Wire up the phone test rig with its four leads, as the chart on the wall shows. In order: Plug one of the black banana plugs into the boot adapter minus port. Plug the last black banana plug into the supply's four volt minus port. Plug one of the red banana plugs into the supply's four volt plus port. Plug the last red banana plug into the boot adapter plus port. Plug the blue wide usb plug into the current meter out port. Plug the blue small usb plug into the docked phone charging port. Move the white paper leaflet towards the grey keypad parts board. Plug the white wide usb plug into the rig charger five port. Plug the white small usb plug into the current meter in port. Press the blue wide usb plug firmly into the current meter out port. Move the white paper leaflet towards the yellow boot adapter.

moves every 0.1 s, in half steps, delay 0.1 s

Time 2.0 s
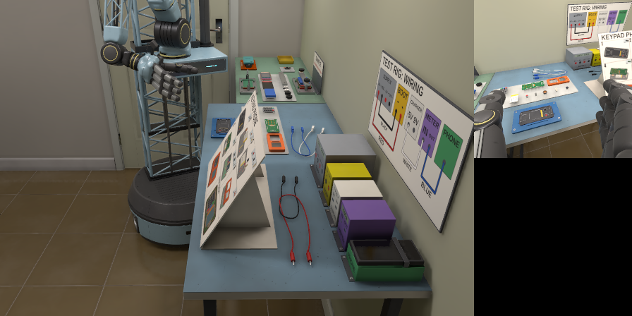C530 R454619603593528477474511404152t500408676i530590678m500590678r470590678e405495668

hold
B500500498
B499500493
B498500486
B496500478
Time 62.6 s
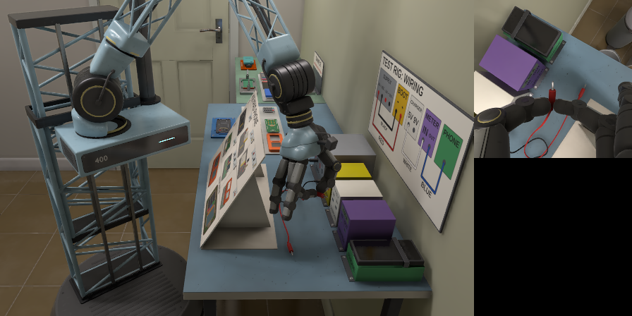C530 R548636448527594477415512449003t500484658i530609670m500511660r470605671e476502536

R505452607493470491500i500496502m500487492
R505456607492470487500i500496502r500496502
R505458607494470485500i500495503r500496502
R505466611493468489500
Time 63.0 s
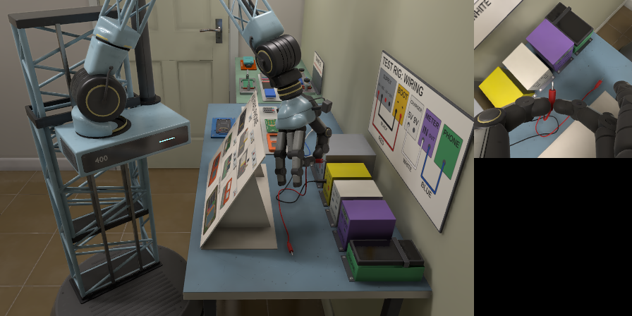C530 R550626469538590478429514431003t500484658i530603673m500511660r470598675e457491542

R504478613495468493500i500496502
R502494617494466499500e450482498
R500514615496468503500e470490496
R499534609495468509500t500508496i500498501m500489494e494498497
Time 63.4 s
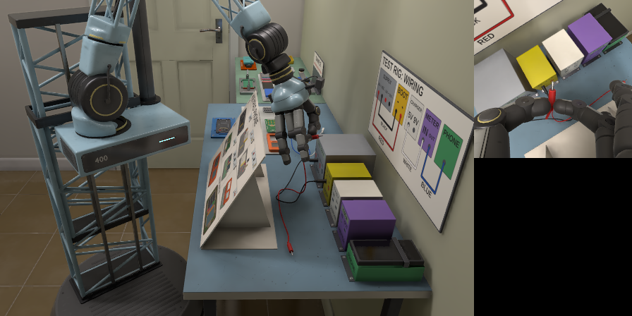C530 R551623493545588484447512416003t500484658i530598675m500511660r470595676e442485542

R497552604494468513500t500505497i500498501m500493496r500499500e518508504
R496564596494470517500t500504498m500494497e537516514
R495572592495472522500e550522520
R493574590493472523500i500499500e555528529
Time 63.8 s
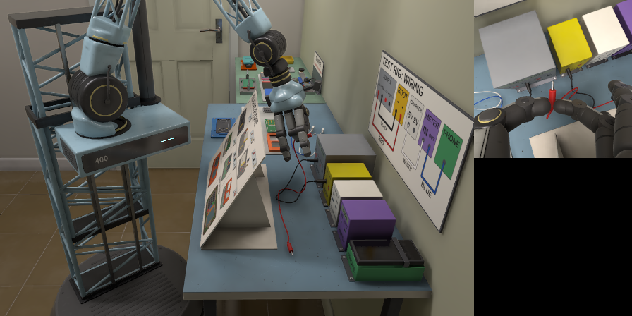C530 R551634513539591489465504407003t500484658i530597676m500511660r470594677e444487544

R496576586493472523500t500505497m500493496r500501500e559536543
R496576584493474527500t500504497i500499500m500494496
R498570568492480529500i500498500m500494497
R502560547492486531500i500499500
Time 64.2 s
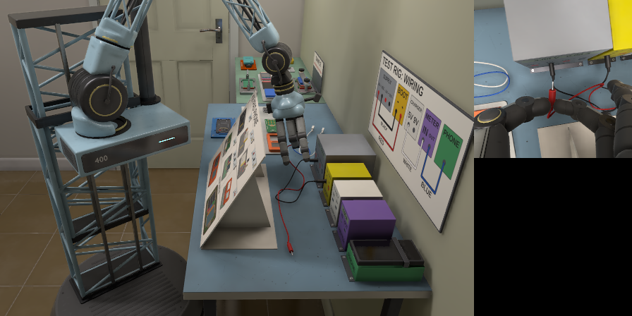C530 R549647529527596490480495402003t500484658i530596676m500511660r470595676e456494553

R505550523495494526500
R509546511498498518500
R508534503499500510500t500504498
R504516500
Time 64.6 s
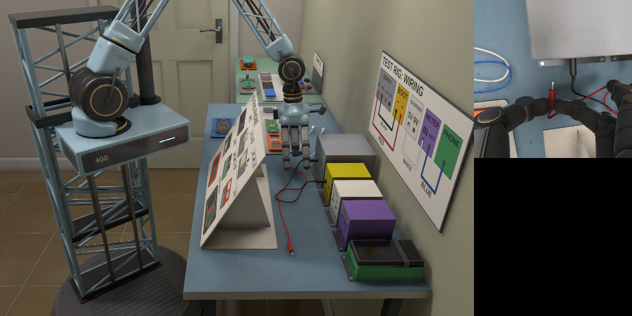C530 R550660535509599487488488401003t500484658i530594676m500511660r470595677e468504562

hold
Rm500495497
hold
R502500498
R512500499
